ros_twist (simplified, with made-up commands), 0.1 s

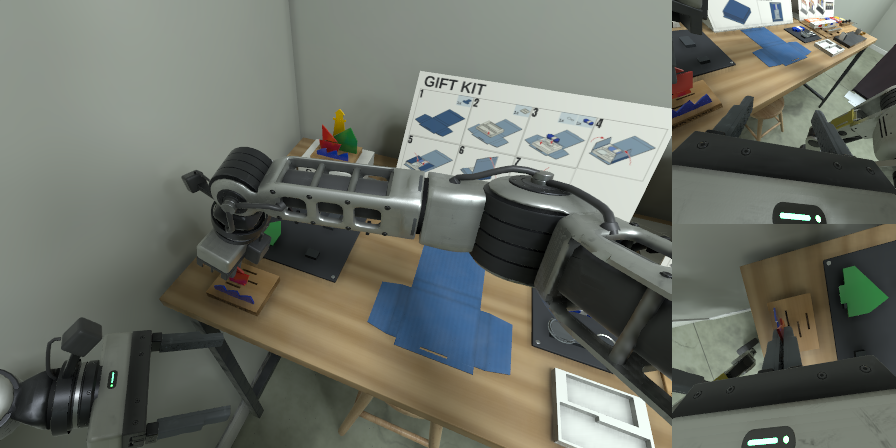R 438 170 86, 13 31 -94, 92 -38 0, 3. L 268 151 92, 29 -87 -40, -95 -31 -1, 82. Base. Head 0 46. Camera 121 1 517, 69 0 -72, 1 -100 0

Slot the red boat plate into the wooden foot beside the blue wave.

right_twist: {linear: {x: 0.003, y: 0.002, z: 0.000}, angular: {x: 0.00, y: 0.00, z: 0.00}}
right_gripper: {position: 0.000}
left_twist: {linear: {x: 0.000, y: 0.000, z: 0.000}, angular: {x: 0.00, y: 0.00, z: 0.00}}
left_gripper: {position: 0.082}
cmd_vel: {linear: {x: 0.000, y: 0.000}, angular: {z: 0.00}}
head: {pan: 0.00, tilt: 0.00}
